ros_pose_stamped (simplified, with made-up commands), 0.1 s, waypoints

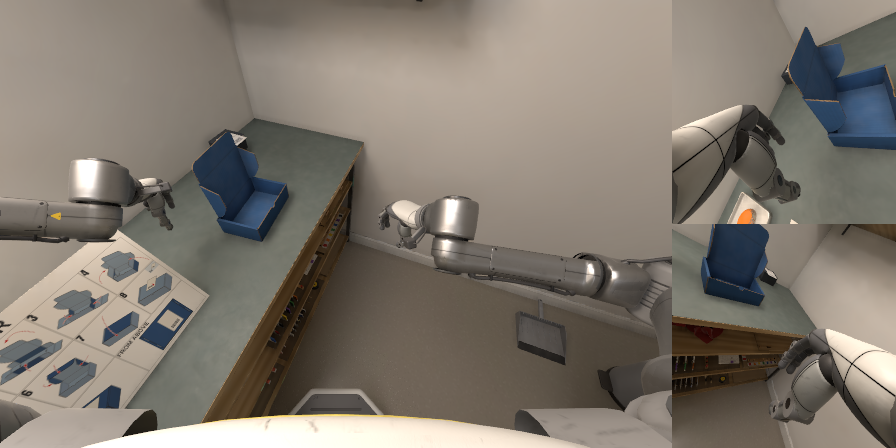R 547 -154 151, 8 4 -100, 90 43 9, 51, tips 13 17 134, 25 84 135, 7 85 135, -11 43 71. L 575 446 204, 0 1 -100, -93 -37 -1, 41, tips 12 -11 134, 16 -90 136, 7 -47 80, -10 -44 71. Base. Head 0 50. Camera 131 1 702, 64 0 -77, 0 -100 0
right_pose: {position: {x: 0.5474, y: -0.1544, z: 0.1512}, orientation: {x: 0.531, y: 0.846, z: 0.040, w: 0.024}}
right_gripper: {position: 0.0511}
right_thumb: {thumb_x: 0.0131, thumb_y: 0.0172, thumb_z: 0.1339}
right_index: {index_x: 0.0254, index_y: 0.0841, index_z: 0.1354}
right_middle: {middle_x: 0.0070, middle_y: 0.0850, middle_z: 0.1351}
right_ring: {ring_x: -0.0108, ring_y: 0.0434, ring_z: 0.0713}
left_pose: {position: {x: 0.5749, y: 0.4464, z: 0.2037}, orientation: {x: -0.828, y: 0.561, z: 0.001, w: 0.004}}
left_gripper: {position: 0.0413}
left_thumb: {thumb_x: 0.0121, thumb_y: -0.0110, thumb_z: 0.1340}
left_index: {index_x: 0.0165, index_y: -0.0900, index_z: 0.1356}
left_middle: {middle_x: 0.0067, middle_y: -0.0470, middle_z: 0.0802}
left_ring: {ring_x: -0.0103, ring_y: -0.0439, ring_z: 0.0710}
base: {forward: 0.0000, left: 0.0000, turn_left: 0.000}
head: {pan: 0.000, tilt: 0.880}

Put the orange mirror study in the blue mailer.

right_pose: {position: {x: 0.5476, y: -0.1545, z: 0.1511}, orientation: {x: 0.531, y: 0.846, z: 0.040, w: 0.024}}
right_gripper: {position: 0.0514}
right_thumb: {thumb_x: 0.0126, thumb_y: 0.0171, thumb_z: 0.1338}
right_index: {index_x: 0.0251, index_y: 0.0844, index_z: 0.1354}
right_middle: {middle_x: 0.0069, middle_y: 0.0851, middle_z: 0.1351}
right_ring: {ring_x: -0.0108, ring_y: 0.0434, ring_z: 0.0714}
left_pose: {position: {x: 0.5806, y: 0.5196, z: 0.1871}, orientation: {x: -0.823, y: 0.568, z: 0.002, w: 0.003}}
left_gripper: {position: 0.0407}
left_thumb: {thumb_x: 0.0120, thumb_y: -0.0113, thumb_z: 0.1339}
left_index: {index_x: 0.0157, index_y: -0.0906, index_z: 0.1355}
left_middle: {middle_x: 0.0070, middle_y: -0.0470, middle_z: 0.0802}
left_ring: {ring_x: -0.0112, ring_y: -0.0439, ring_z: 0.0703}
base: {forward: -0.0002, left: 0.0005, turn_left: -0.001}
head: {pan: 0.005, tilt: 0.877}
